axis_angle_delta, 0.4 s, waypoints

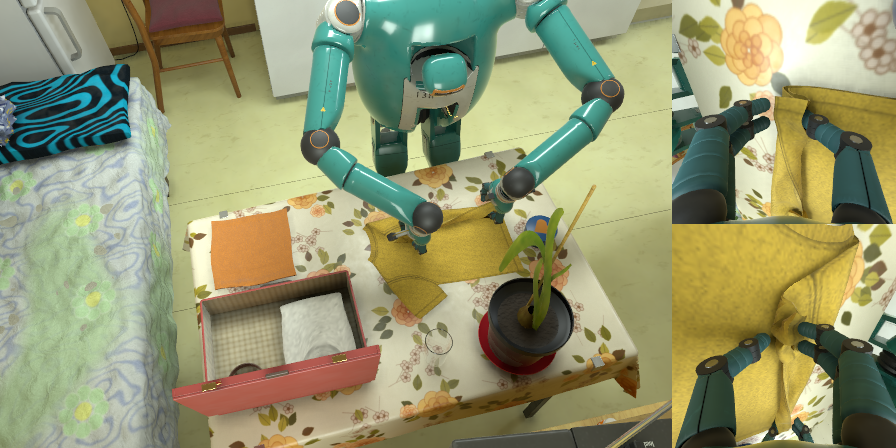R 422 -139 31, -38 1 -92, -90 -21 37, 30, tips 0 -24 146, 12 23 146, -12 23 147. L 372 97 26, -37 1 -93, 93 -3 -37, 29, tips 0 23 145, 12 -23 146, -12 -23 147. Base. Camera 1165 -416 1290, -55 6 -84, 18 98 -5

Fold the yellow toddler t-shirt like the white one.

right position: 0.3 0.1 0.0; rotation: 0.00 -0.98 0.20 14.4; gripper: 3.0; thumb: 0.0 -0.1 0.0; index: 0.0 0.0 0.0; middle: 0.0 0.0 0.0
left position: 0.2 0.0 0.1; rotation: -0.03 -1.00 0.00 14.2; gripper: 3.1; thumb: 0.0 0.3 0.2; index: 0.0 0.1 0.0; middle: 0.0 0.0 0.0
base: 0.0 0.0 0.0
